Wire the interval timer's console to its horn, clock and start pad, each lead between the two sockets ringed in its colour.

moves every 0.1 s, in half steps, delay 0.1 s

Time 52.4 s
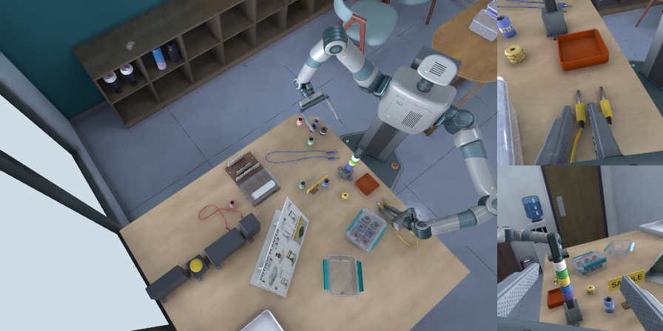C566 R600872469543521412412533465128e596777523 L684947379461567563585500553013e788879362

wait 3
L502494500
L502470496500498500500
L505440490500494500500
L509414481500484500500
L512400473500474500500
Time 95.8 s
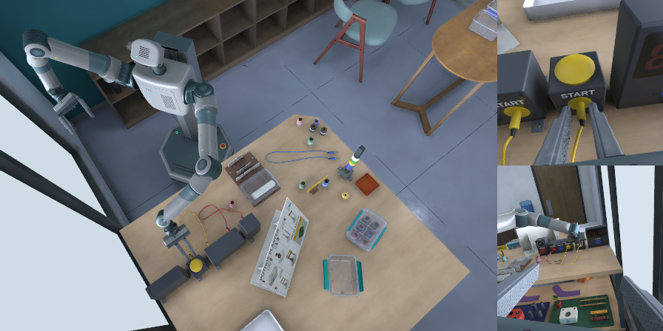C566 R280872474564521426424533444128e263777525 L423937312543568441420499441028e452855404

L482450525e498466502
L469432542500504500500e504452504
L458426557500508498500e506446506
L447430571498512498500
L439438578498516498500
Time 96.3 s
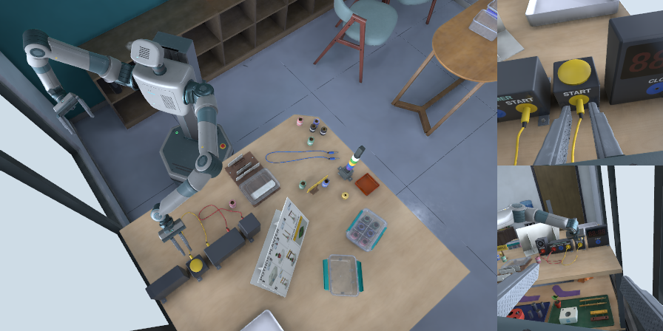C566 R280872474564521426424533444128e263777525 L418927318542568440418500443028e453847405

L434444582498518500500
L432446582498518500500
L432444584498518498500e489454509
L432444584498520498500e483454509
L432446584500520498500e479458509
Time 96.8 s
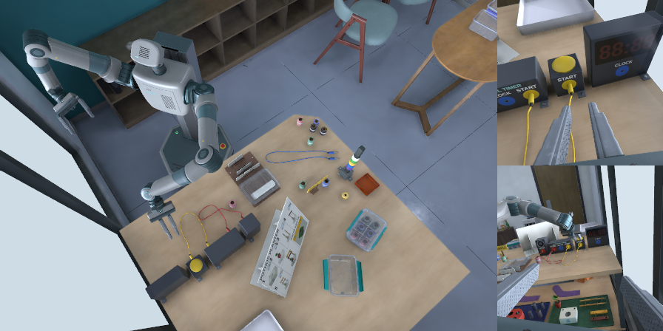C566 R280872474564521426424533444128e263777524 L401912338533566432410499456028e454833407

L432448582500520500500e477462508
L437450576500518500500e473460510
L443454570498516500500
L452458563498514500500
L456464553498512500500
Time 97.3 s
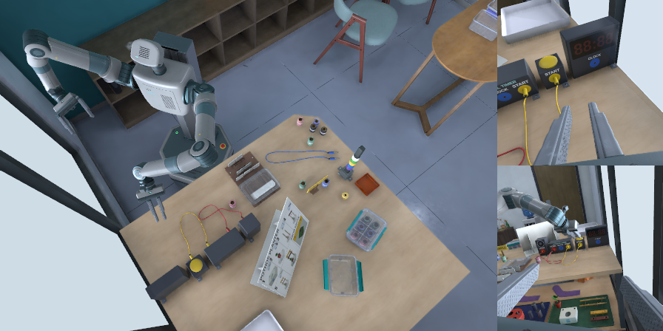C566 R280873474564521426424533444128e263778524 L387902354523565427405500469028e450825409

L465470544500510500500
L474478534500508500500
L485486521
L495492510
hold
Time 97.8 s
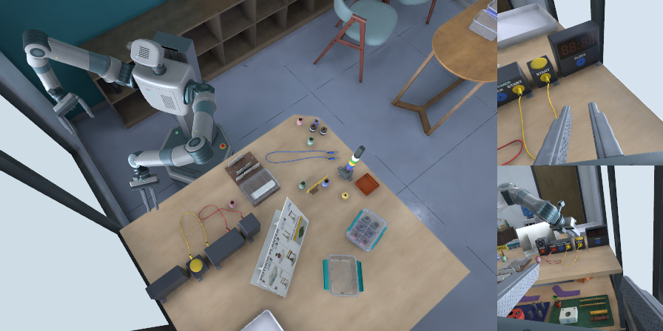C566 R279872474564521426424533444128e263778524 L379895364518564425403500477028e446821410

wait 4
L504500500
hold
hold
hold
B500500501
B499503508
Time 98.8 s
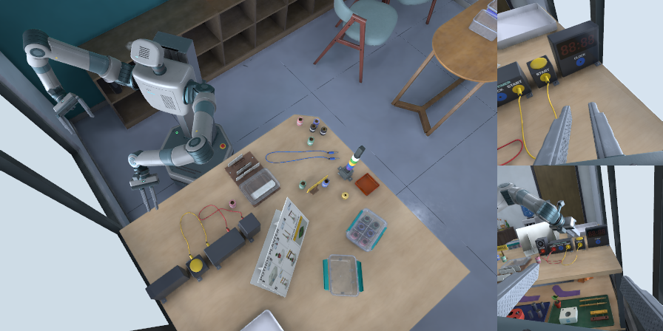C566 R280872474564521426424533444128e263778524 L379895364518564425403500477028e446821411

B498508520
L506500500500500500500 B497514534
B495519547
B494524558
B493527566
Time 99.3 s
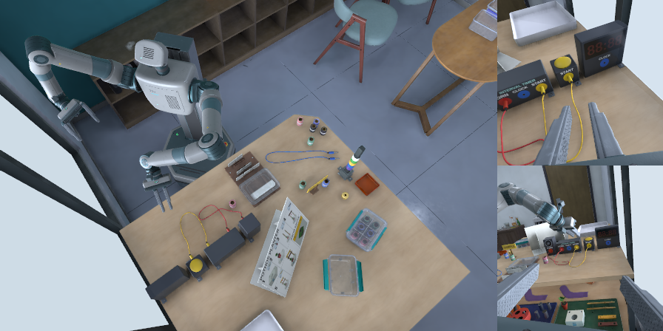C566 R293873463571521432430533437128e272777512 L402896363525564428406500467028e465821416

B492528570
L500496504 B492528572
B492527570
B493525566
B494523559
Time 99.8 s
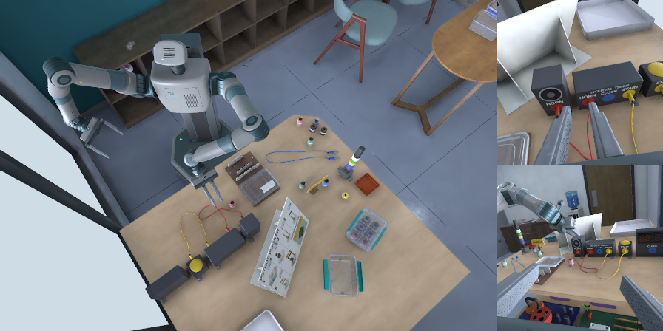C566 R334872440586521453449533421128e301777482 L466895373543564437417500444028e512821441

B495519549
B496514536
B498509522
B499504510
B501503509
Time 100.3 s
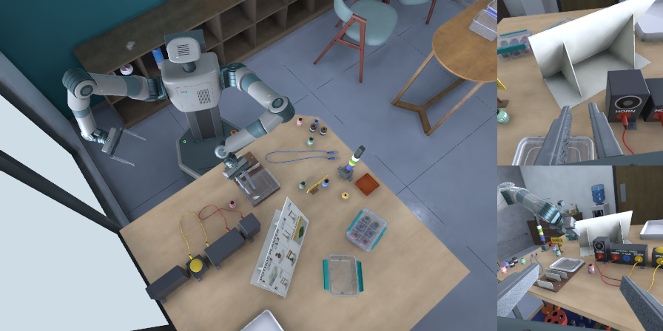C566 R363872433592521468463533413128e322777468 L504896388553564444428499431028e538821463

B503507520
B504513534
B505519547
B507523557
B507526565
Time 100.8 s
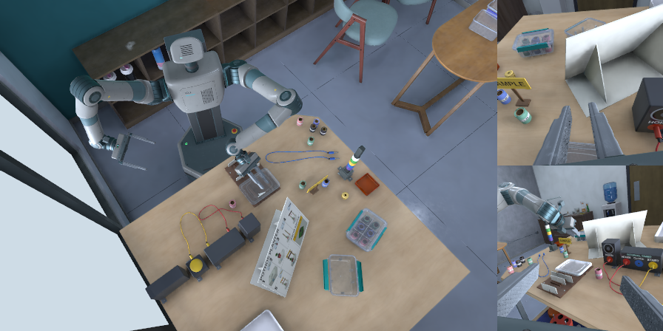C566 R379873427595521478472533410128e337777458 L524895397559564451436500424028e552821475

B507527570
B507528572
B508527571
B507526568
B506523561
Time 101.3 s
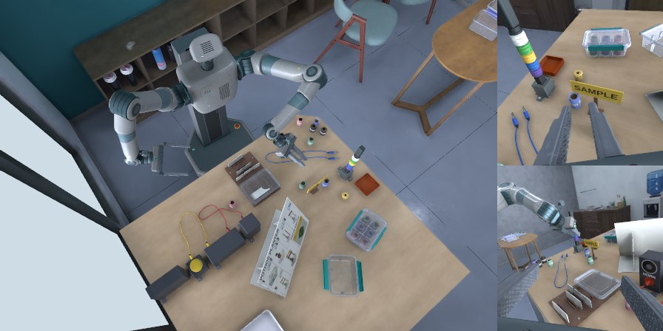C566 R429872421598521504496533406128e379777440 L577895430569564467458500409028e582821512

B506520552
B505516541
B503511529
B501505515
hold
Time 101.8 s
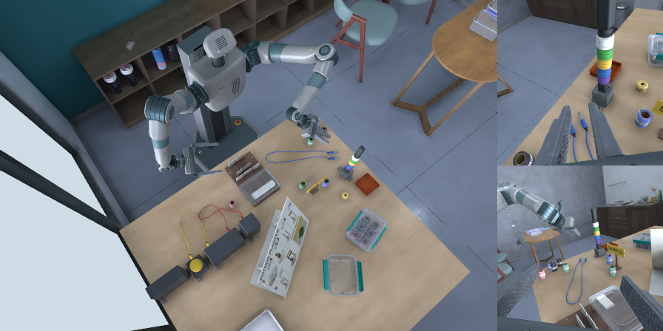C566 R464872425595521521514533406128e411777434 L608896461574564480475500403028e597821542

hold
hold
hold
hold
hold
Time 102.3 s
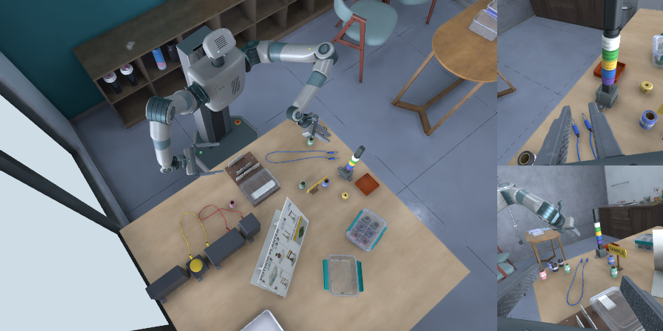C566 R464873424595521522514533407128e412778434 L607895462574564481476500403028e597821543

hold
hold
L498522498500494500500
L497548492500488502500
L497574486500482502500
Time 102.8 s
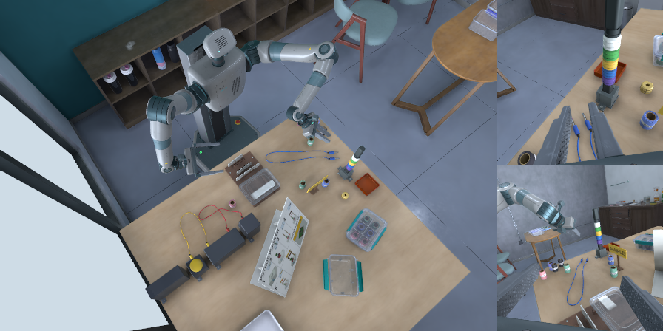C566 R464872425595521522514533407128e412777434 L608896462575564482477500403028e597822542

L495586482500478504500e485560431
L493594479500476504500e481566429
L493596481500476504500e479572430
L499592488500480502500e484572445
L507582492500486502500e489562461
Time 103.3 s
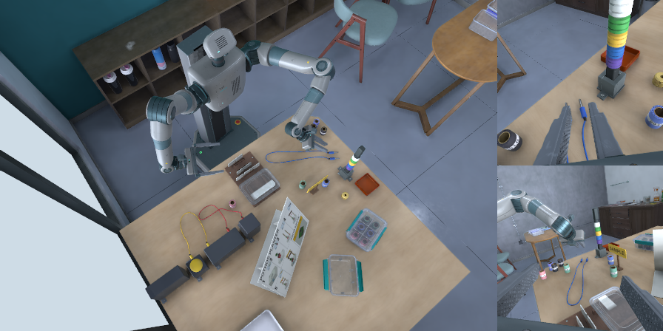C566 R464873424595521522514533407128e412778434 L607916457575566495494500400028e594835528

L510572499500490502500
L514560501500492500500
L512548501
L512538501500496500500
L506524502
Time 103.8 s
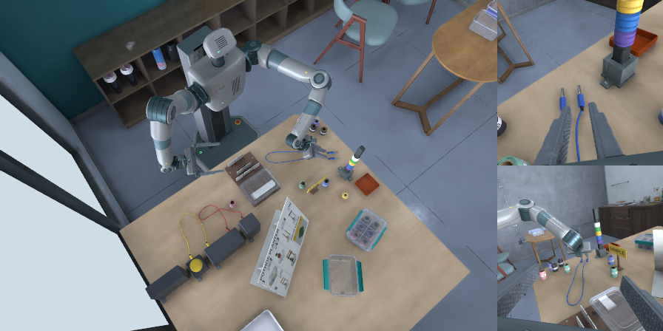C566 R464872425595521522514533407128e412777434 L609933456575567502503500400028e592847521

hold
L500500504
hold
hold
L522510504498500500500
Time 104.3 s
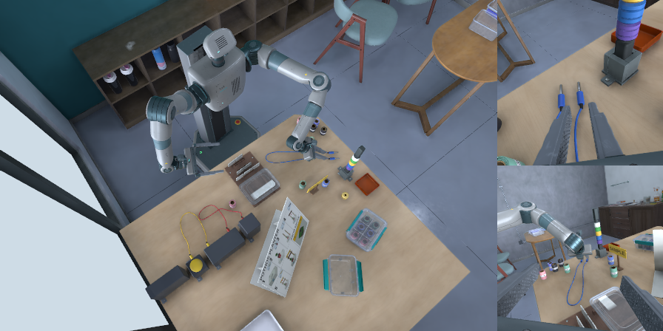C566 R464872425595521522514533407128e412777434 L610936456574567503504500400028e592850521

L544522503
L556530504
L552530504
L540526503498498498500
L528524504
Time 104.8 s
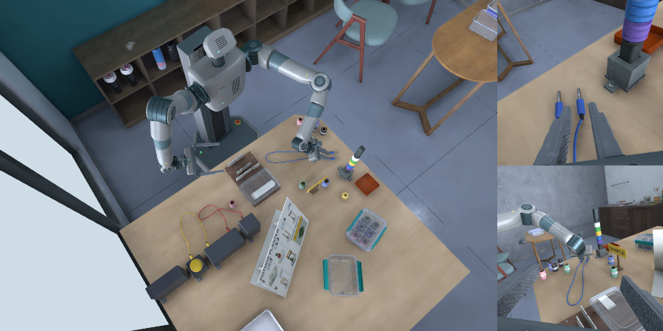C566 R464872425595521522514533407128e412777434 L618941456574567503504500400028e594853523

L518522503
L512520503
L508512503
L504506502
hold
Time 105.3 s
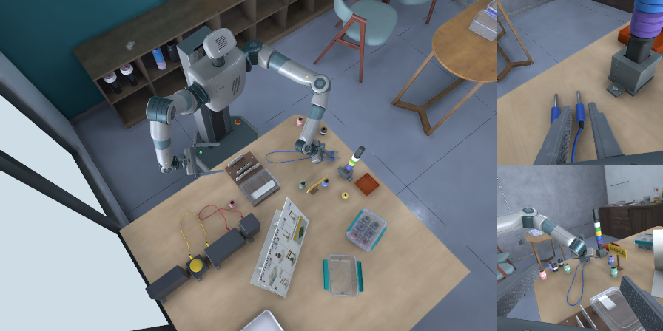C566 R464873425595521522514533407128e412777434 L623946456575566503505499400028e595857523

hold
hold
L500498504500500500472
hold
L500498502
hold
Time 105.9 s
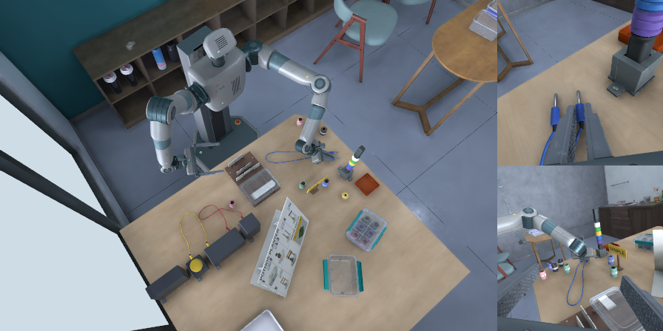C566 R464872425595521522514533407128e412777434 L623946456575566503505499400013e595858523

hold
hold
L496482504
L490456503500502500500e500470502
L478426504500504500500e501446508
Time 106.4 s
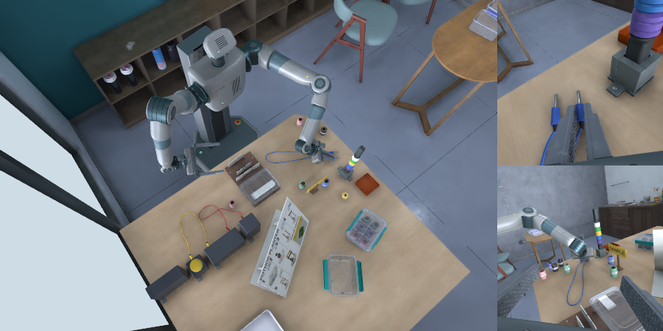C566 R464873425595521522514533407128e412777434 L623945456575566503505499400013e595857523

L461404507500508500500e501430512
L445394512500512500500e501428516
L435392514500516498500e497426516
L431394513500516498500e493426516
L431394513500516498500e489428513
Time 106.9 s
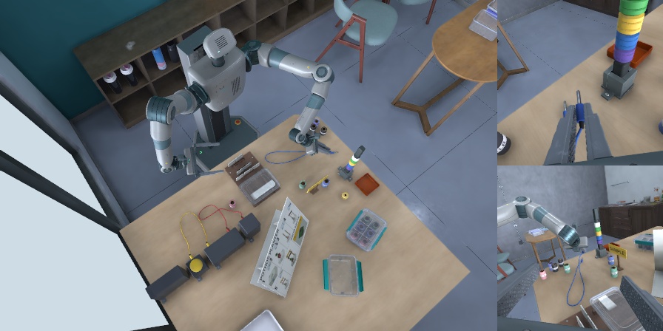C566 R464873425595521522514533407128e412778434 L612923457575566496495499400013e596842527

L431394513500516498500e487426515
L429394515500516498500
L429394515500518498500
L429394515500518498500
L429394513500516498500e475428516
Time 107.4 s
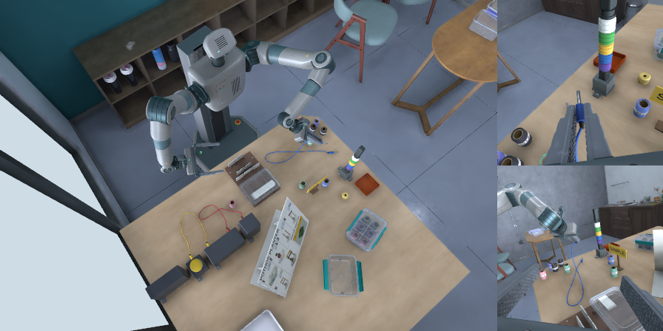C566 R464872425595521522514533407128e412777434 L595899460575564485481499402013e593824532

L431394513500516498500e471426516
L429394513500516498500e469428518
L429394513500518498500e470432522
L429394513500518498500e468434522
L431394513500518498500e466434524
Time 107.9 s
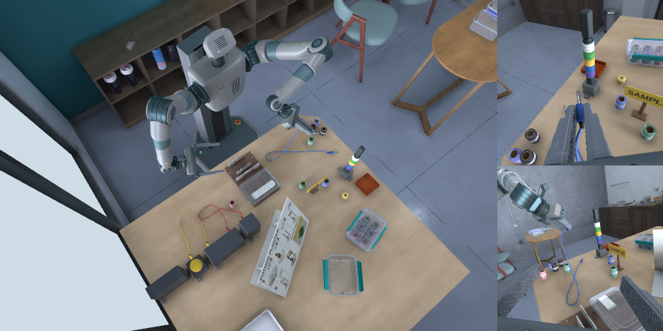C566 R464873425595521522514533407128e412778434 L579875462573563475468499405013e587807537

L431394513500518498500e454420531
L431394513500518498500e443412540
L443414512498514498500e453430535
L465450510
hold
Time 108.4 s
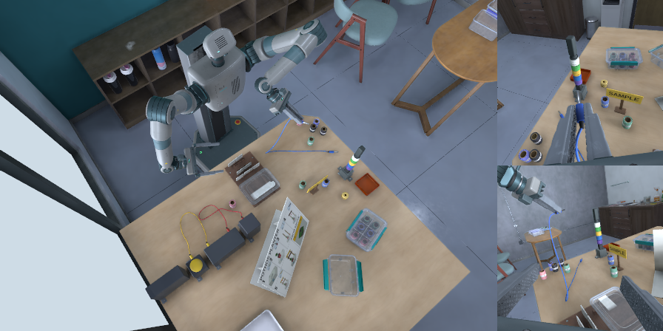C566 R464872425595521522514533407128e412778434 L564852465571561465456500410013e576789544

hold
hold
hold
L494492506
L473460508500506500500
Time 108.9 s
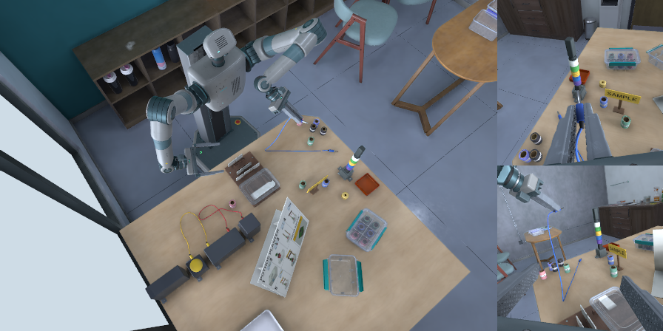C566 R464873425595521522514533407128e412778434 L563852465570562465456500410013e575788545

L453424511500512498500
L441398512498516498500
L443386514498518496500e469456544
L453382511496518496500e473460548
L465378510496520496500e478466551
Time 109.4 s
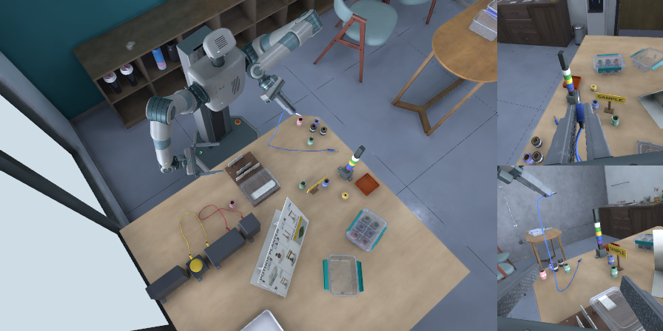C566 R464873425595521522514533407128e412778434 L552833467567560457446500416013e570781551

L478374506494518494500e487472549
L484372505492518493500e489476547
L490372503493518491500
L494372504493518491500
L498372504493518491500
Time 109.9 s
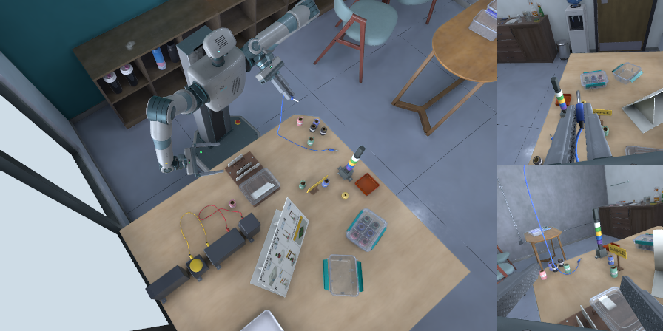C566 R464872425595521522514533407128e412778434 L548804467563555445434500425013e566774562

L500370504491518491500
L500372504491518491500e490488531
L500370504491518491500
L498370504491518491500
L500370504490518493500
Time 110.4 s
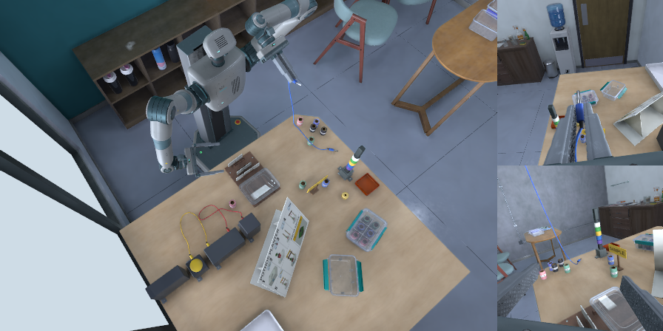C566 R464873425595521522514533407128e412778434 L547774467557548433424500435013e564771570

L500372502488518493500
L500374502488516493500
L500378504488516493500
L500382504490516493500
L498394504490514493500
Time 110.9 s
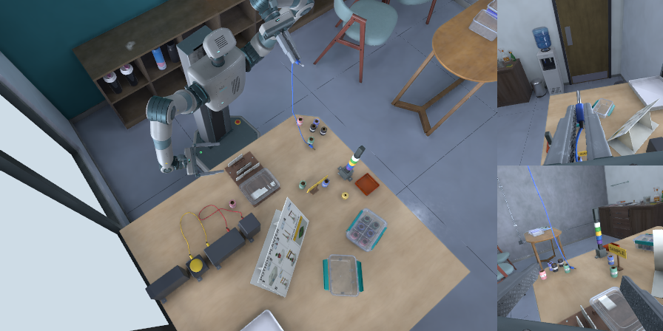C566 R464873425595521522514533407128e412778434 L547745467549540423416499446013e559768571

L500410504492512495500
L500428504492510495500
L500442504494508498500
L500456504494506498500
L500464506496504498500
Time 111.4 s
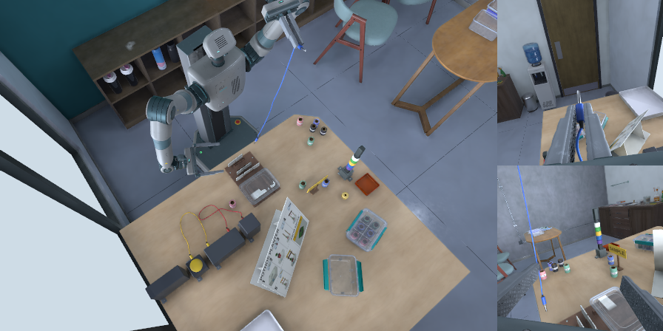C566 R464873425595521522514533407128e412778434 L547727467543535417411500454013e554765569

L500476506
hold
hold
hold
hold
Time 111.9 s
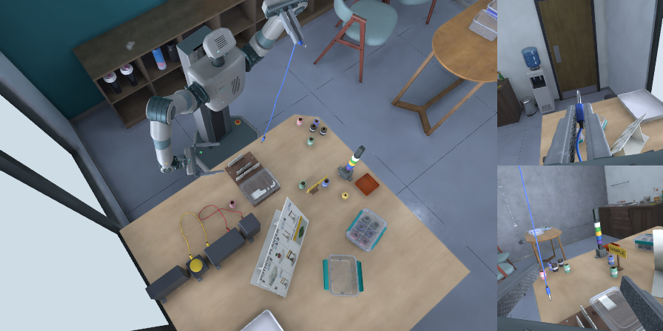C566 R464872425595521522514533407128e412778434 L547724467543534416411500455013e552764569

hold
hold
hold
hold
hold
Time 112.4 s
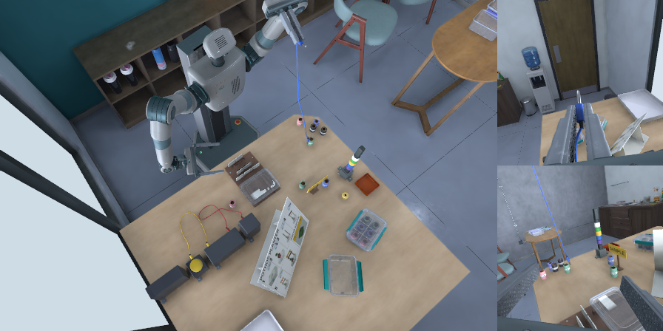C566 R464872425595521522514533407128e412778434 L547724467543534416411500455013e552764569

hold
hold
hold
hold
hold
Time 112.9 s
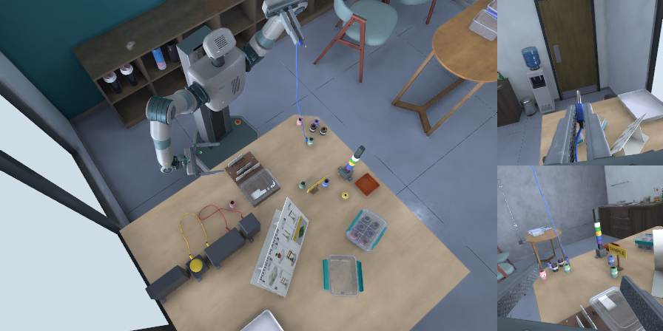C566 R464872425595521522514533407128e412778434 L547724467543534416411500455013e552764569

hold
hold
hold
hold
hold
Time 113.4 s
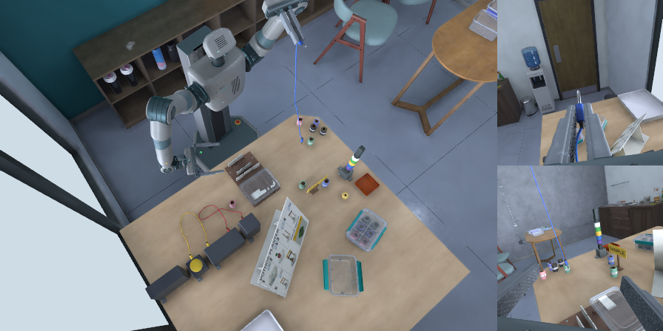C566 R464872425595521522514533407128e412778434 L547724467543534416411500455013e552764569

hold
hold
hold
hold
hold
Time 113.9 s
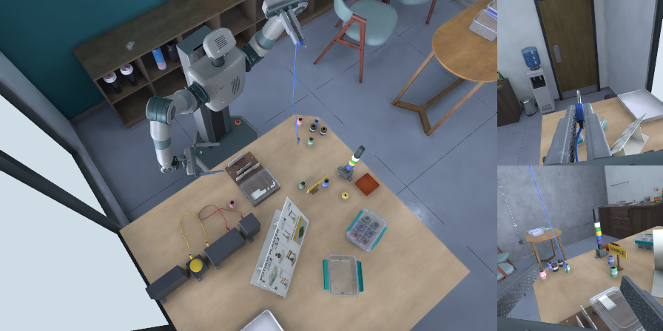C566 R464872425595521522514533407128e412778434 L547724467543534416411500455013e552764569

hold
hold
hold
hold
hold
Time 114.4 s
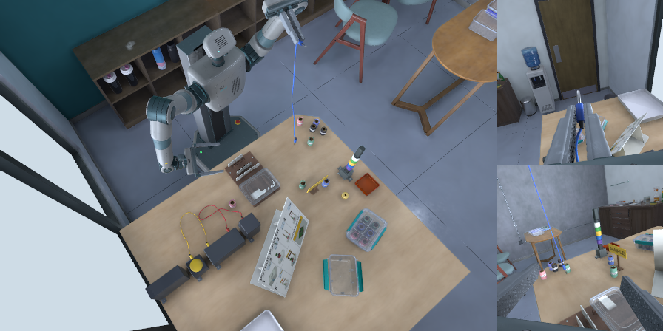C566 R464872425595521522514533407128e412778434 L547724467543534416411500455013e552764569

hold
hold
hold
hold
hold
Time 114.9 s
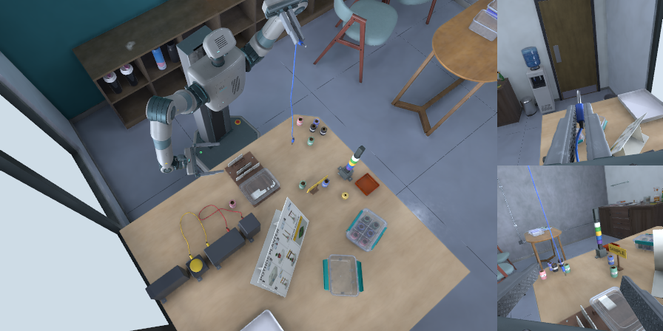C566 R464872425595521522514533407128e412778434 L547724467543534416411500455013e552764569

hold
hold
hold
hold
hold
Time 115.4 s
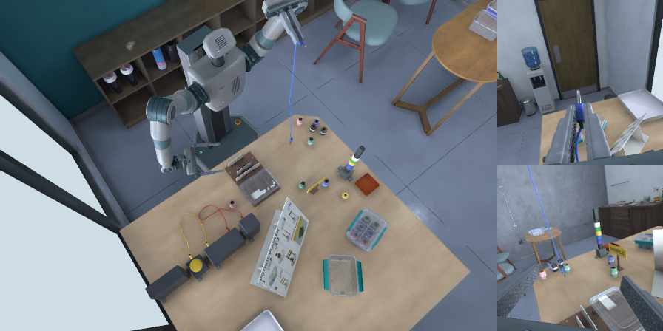C566 R464872425595521522514533407128e412778434 L547724467543534416411500455013e552764569

hold
hold
hold
hold
hold
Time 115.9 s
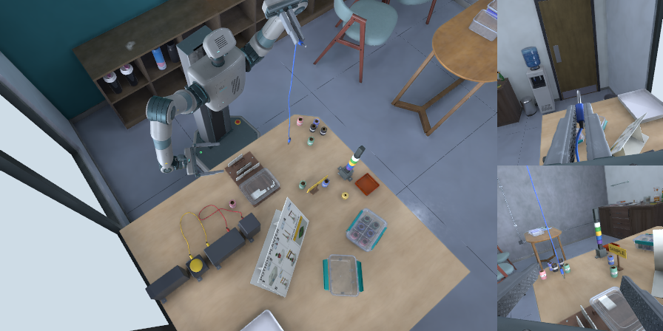C566 R464872425595521522514533407128e412778434 L547724467543534416411500455013e552764569

hold
hold
hold
hold
hold
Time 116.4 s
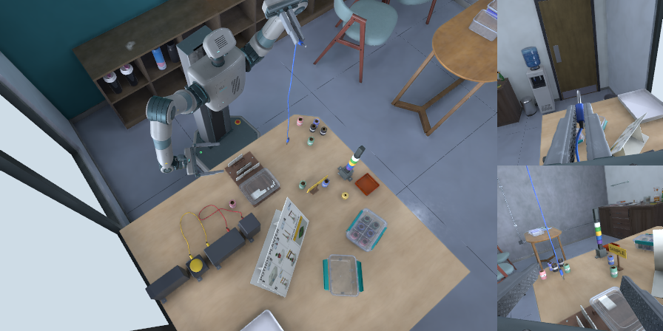C566 R464872425595521522514533407128e412778434 L547724467543534416411500455013e552764569

hold
hold
hold
hold
hold
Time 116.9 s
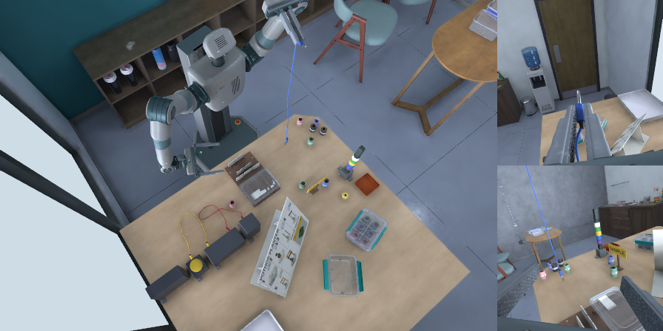C566 R464872425595521522514533407128e412778434 L547724467543534416411500455013e552764569

hold
hold
hold
hold
hold
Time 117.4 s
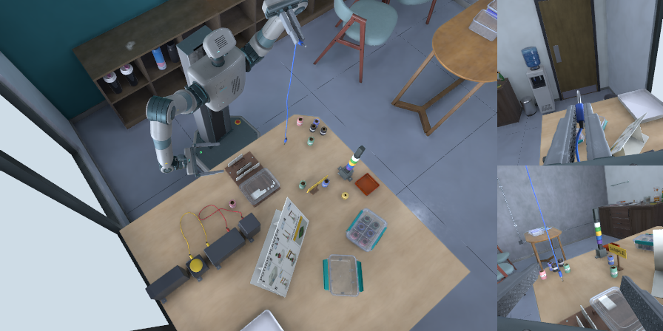C566 R464872425595521522514533407128e412778434 L547724467543534416411500455013e552764569

hold
hold
hold
hold
hold
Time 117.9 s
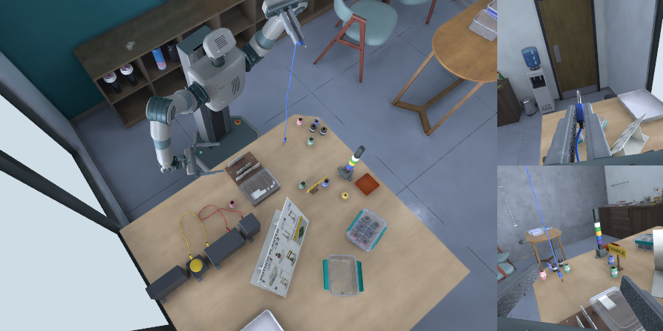C566 R464872425595521522514533407128e412778434 L547724467543534416411500455013e552764569

hold
hold
hold
hold
hold
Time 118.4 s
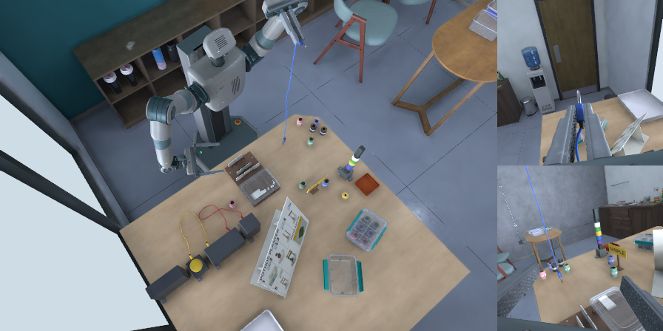C566 R464872425595521522514533407128e412778434 L547724467543534416411500455013e552764569

hold
hold
hold
hold
hold
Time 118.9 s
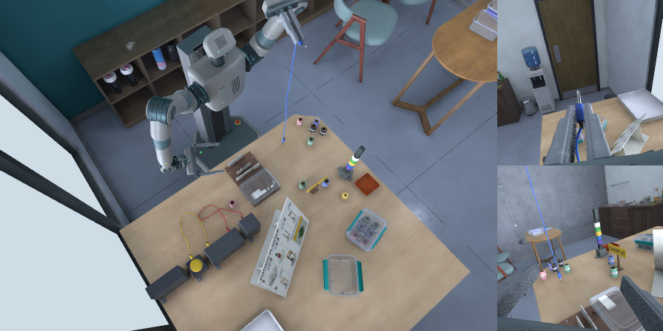C566 R464872425595521522514533407128e412778434 L547724467543534416411500455013e552764569

hold
hold
hold
hold
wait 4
B501498496
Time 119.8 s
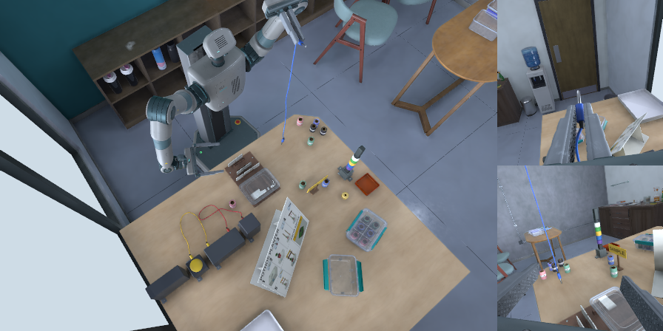C566 R464872425595521522514533407128e412778434 L547724467543534416411500455013e552764569

B502495488
B502491479
L496500500 B503488472
B504485464
L496498502 B505482457
